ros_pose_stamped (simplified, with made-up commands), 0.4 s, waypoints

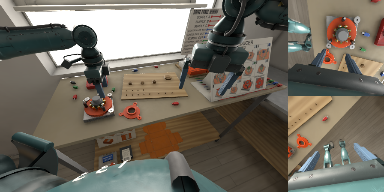R 408 -86 219, 0 0 -100, 0 -100 0, 110. L 402 282 136, 0 0 -100, 93 37 0, 62. Base. Camera 109 22 425, 71 19 -68, 26 -97 0
right_pose: {position: {x: 0.4076, y: -0.0856, z: 0.2191}, orientation: {x: 1.000, y: 0.000, z: 0.000, w: 0.000}}
right_gripper: {position: 0.1100}
left_pose: {position: {x: 0.4016, y: 0.2817, z: 0.1362}, orientation: {x: 0.563, y: 0.826, z: 0.000, w: 0.000}}
left_gripper: {position: 0.0616}
base: {forward: 0.0000, left: 0.0000, turn_left: 0.000}

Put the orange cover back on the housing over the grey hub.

right_pose: {position: {x: 0.4076, y: -0.0858, z: 0.2192}, orientation: {x: 1.000, y: 0.000, z: 0.000, w: 0.000}}
left_pose: {position: {x: 0.4117, y: 0.1983, z: 0.1325}, orientation: {x: 0.625, y: 0.780, z: -0.001, w: 0.001}}
base: {forward: 0.0000, left: -0.0001, turn_left: 0.000}
